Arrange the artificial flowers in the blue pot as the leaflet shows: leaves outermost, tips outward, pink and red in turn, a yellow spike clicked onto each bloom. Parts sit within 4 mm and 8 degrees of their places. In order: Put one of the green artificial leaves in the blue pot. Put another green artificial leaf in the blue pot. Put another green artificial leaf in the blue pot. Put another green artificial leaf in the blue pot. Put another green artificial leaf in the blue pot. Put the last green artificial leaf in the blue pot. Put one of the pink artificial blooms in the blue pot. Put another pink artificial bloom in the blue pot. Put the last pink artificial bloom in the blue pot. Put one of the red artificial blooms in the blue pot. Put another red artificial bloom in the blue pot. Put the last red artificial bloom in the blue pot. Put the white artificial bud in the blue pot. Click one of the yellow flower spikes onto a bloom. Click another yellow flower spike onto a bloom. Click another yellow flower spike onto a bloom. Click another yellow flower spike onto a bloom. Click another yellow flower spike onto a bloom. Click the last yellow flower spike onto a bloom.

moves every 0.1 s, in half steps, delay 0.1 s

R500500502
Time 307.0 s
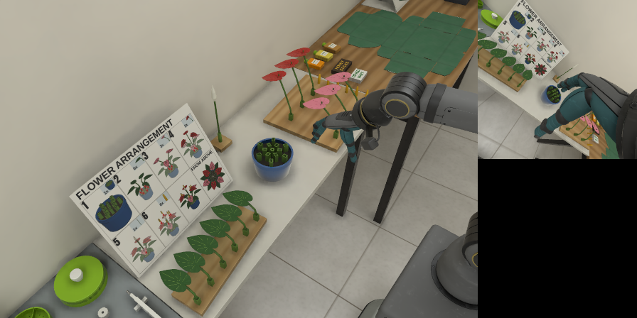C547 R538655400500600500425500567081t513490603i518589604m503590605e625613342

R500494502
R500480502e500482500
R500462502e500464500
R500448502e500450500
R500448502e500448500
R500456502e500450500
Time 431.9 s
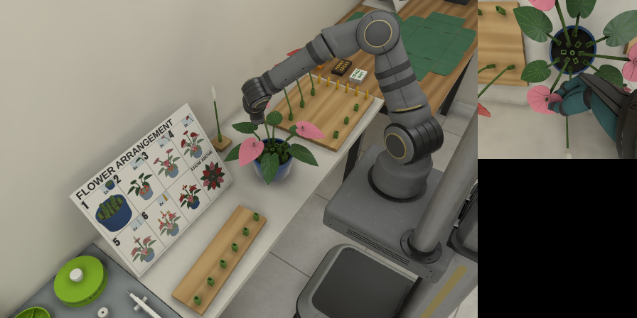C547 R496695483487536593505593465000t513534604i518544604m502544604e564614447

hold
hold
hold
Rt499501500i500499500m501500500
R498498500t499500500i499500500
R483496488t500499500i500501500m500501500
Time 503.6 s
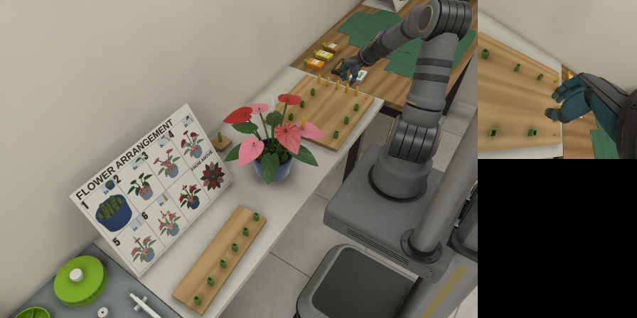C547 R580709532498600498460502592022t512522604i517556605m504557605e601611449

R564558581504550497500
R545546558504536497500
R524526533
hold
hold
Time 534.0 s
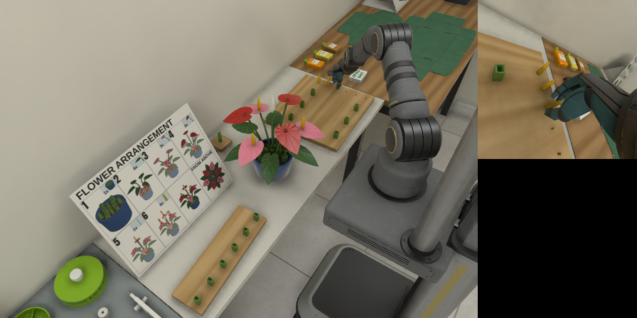C547 R578734561500600500493500600022t513522605i518557605m504557605e585637474

hold
R498500500t500504500i500498500m500498500
Rt500506500i500496500m500495500
Ri500496500
Rt500506500i500495500m500495500
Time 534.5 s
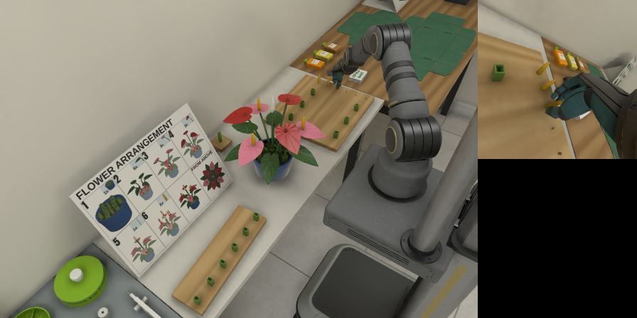C547 R578734561500600500494500600014t513527605i518554605m504553605e585637474

Rt500505500i500495500m500495500
Rt500505500i500495500m500495500
Rt500505500i500495500m500495500
Rt500501500i500495500m499500500
Ri500495500
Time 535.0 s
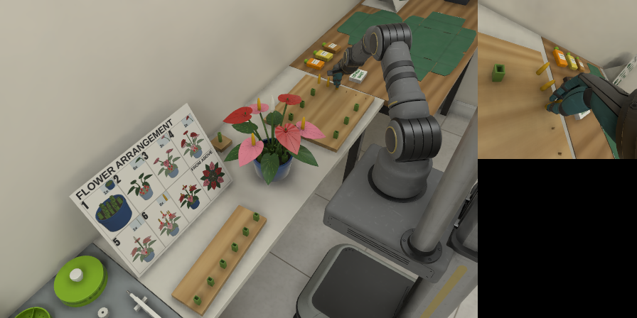C547 R578734561500600500494500600004t513531605i518547606m504549606e585637474

Rt500502499i500495500m500498499
Rt500508498i499498499m501496499
Rt500510497i499497498
R500496500i499497498m500497499
R500480500i500499498
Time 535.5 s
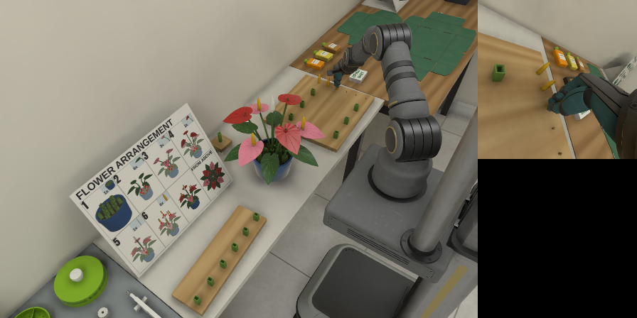C547 R578734561500600500494500600001t513532605i518543606m504549606e585637474

R500462500m500496498
R497448496500498500500t501508498
R491444489500496500500
R478442471500492500500
R464440449500486500500
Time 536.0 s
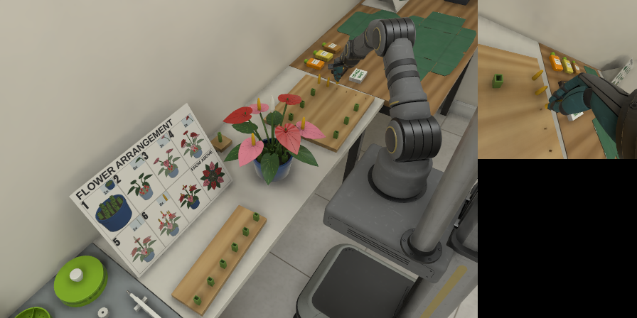C547 R577725559500600500493500600000t513534605i518544605m503550606e585632471

R447434425500480498500
R435430407502474498500m501493497
R427428396502472498500t500507497i499497499
R423426391500470498500t500508497
R424426389500470498500m500494497
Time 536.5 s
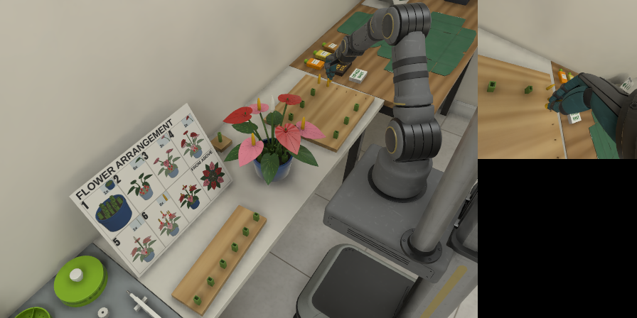C547 R565711542501600502477498597000t513534605i518544605m504550606e585617458

R424426389500470498500
R424426389500470500500
R422426389500470500500
R421424391500470500500
R423426391500470498500
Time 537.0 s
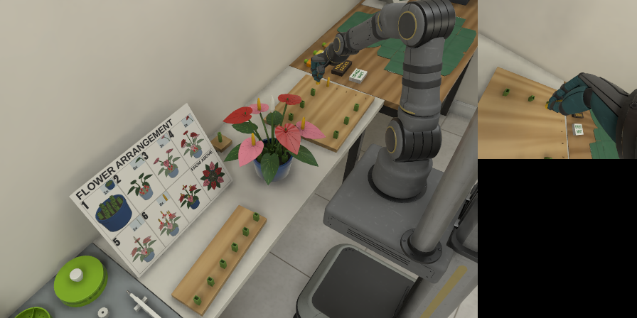C547 R547693516501600504454497589000t513534605i517544605m503549606e585603432

R423426391500468498500
R422426389500468500500
R421426391500470500500
R423428393500470500500e501504401
R430434402500472500500t499508497i500498499m501494497
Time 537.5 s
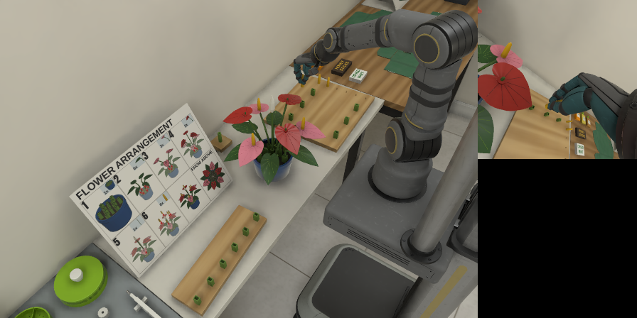C547 R530677492501600506435496576000t513534605i517544605m503549606e585601409

R440446416500476500500
R450462433500480500500
R462480451500486500500
R478506471
R490524487
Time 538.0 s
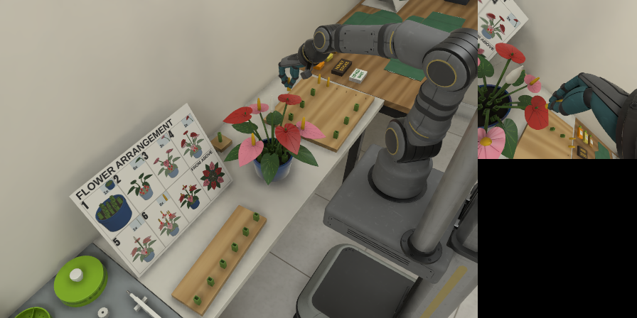C547 R520670478500600507426495567000t513534604i518544604m503550606e586602399

R496526498498498502500
hold
hold
R500500502500500500500
hold
hold
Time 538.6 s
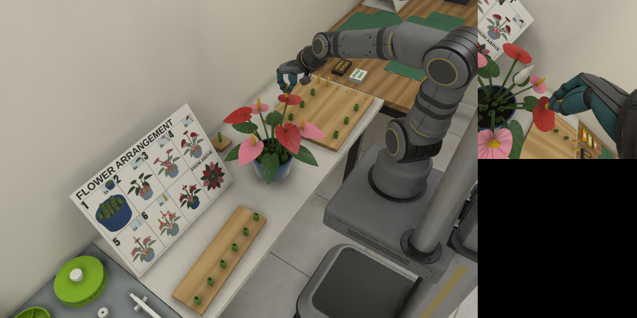C547 R520674478500600507425495566000t513534604i518544604m503550606e586602401

hold
hold
hold
R499500504t498507497
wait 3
R504502501503500504500
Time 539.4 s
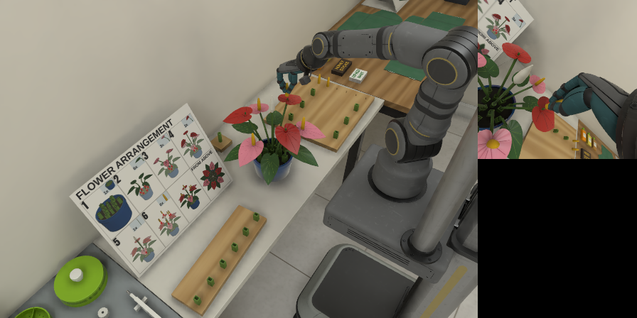C547 R520674478500600507425495566000t512534604i518544604m503550606e586602401

R506504499507500509500
R506506497507500509500
R504506499505500507500
R502508500
R500510502
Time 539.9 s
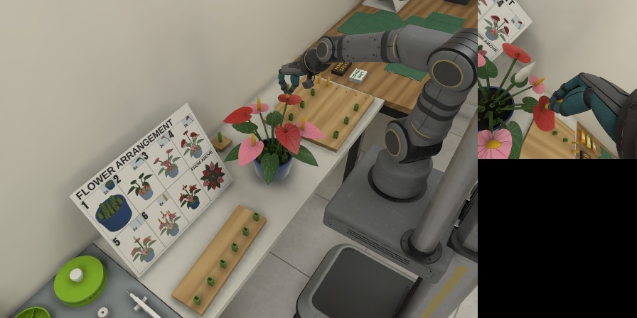C547 R521674477495599510426490566000t512534604i518544604m503550606e588602399

R500510502
R500508502
R500506500
hold
hold
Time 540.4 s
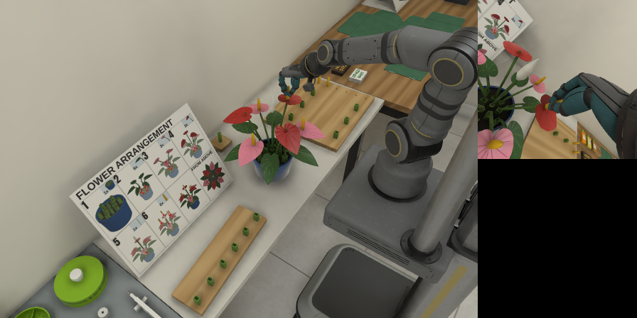C547 R521676477495599511426489566000t512534604i518544604m503550606e588602400

hold
R500504502
R500506502
R500508502
R500508502
R500506502
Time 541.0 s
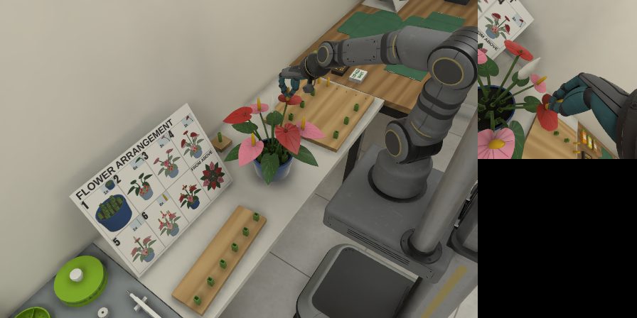C547 R521677477495599511426489566000t512534604i518544604m503550606e588602400

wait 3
Rt500504499i500499500m500497499
Rt501500500i500500501m500499500
Rt500499500i500501500m500501500
Rt500498500i500502500m500502500
Rt500498500i500503500m500502500
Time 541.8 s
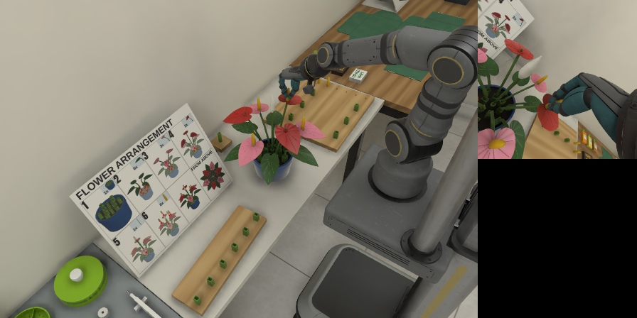C547 R521678477495599511426489566002t513533604i518544605m503551606e588602401

Rt500497500i500504500m500503500
Rt500491500i500510500m500508499
Rt500491500m500506499
Ri500507501m500502500
hold
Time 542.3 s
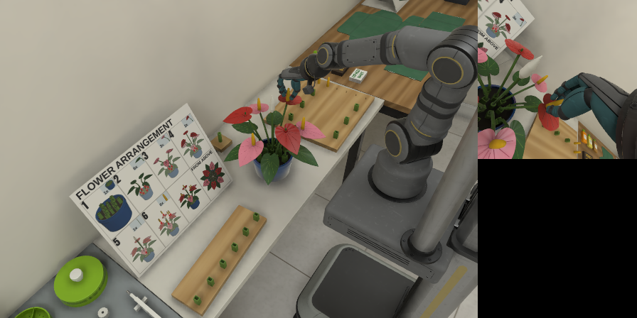C547 R521678477495599511426489566019t513524604i518554605m503558605e588602401

R500492502
R500480500i500501500
R502468500
R502460500
R501460504
